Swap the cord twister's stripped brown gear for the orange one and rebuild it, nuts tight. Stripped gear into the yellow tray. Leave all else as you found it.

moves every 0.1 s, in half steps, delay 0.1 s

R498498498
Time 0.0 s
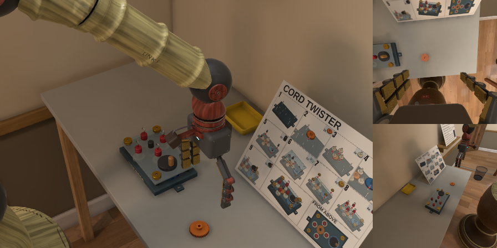C539 R509702433499600500550500413132e430569406

B503502500
B511506500
B519510500
B523512500
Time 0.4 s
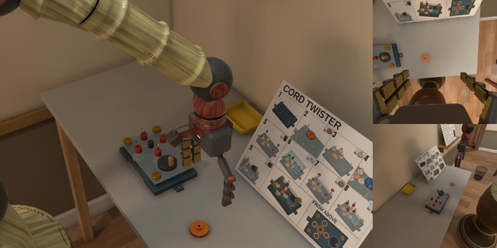C539 R510701435499600500550500413132e431569408

R501498504 B520510500
B512506500
hold
hold
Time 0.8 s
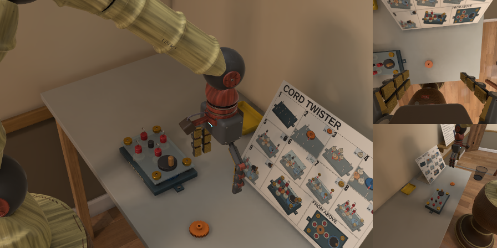C539 R515702444499600499550500413132e436569415

hold
hold
hold
hold
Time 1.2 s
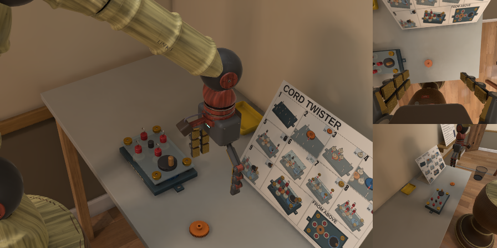C539 R515702443499600500550500413132e436569415

hold
hold
hold
R493500507502500498460
